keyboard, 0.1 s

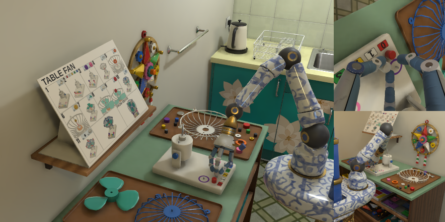R 229 927 1219, -27 80 -54, -94 -34 -2, 26, tips 0 -16 148, 21 12 146, -19 12 148. Base. Camera 1007, 1 47 88, 100 -2 0

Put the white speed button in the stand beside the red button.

> d1 f4 x3
